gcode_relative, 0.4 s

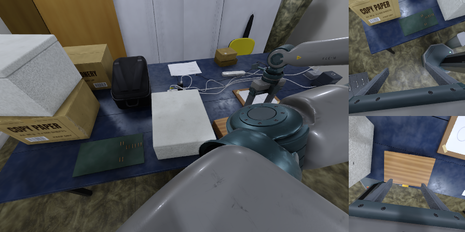R 122 -634 963, -14 8 -99, -48 -88 0, 100. L 373 414 1114, 21 -21 -95, -71 -70 0, 128. Base. Head -45 52. Camera 105 -53 1450, 44 -44 -78, -70 -71 0

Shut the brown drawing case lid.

M2
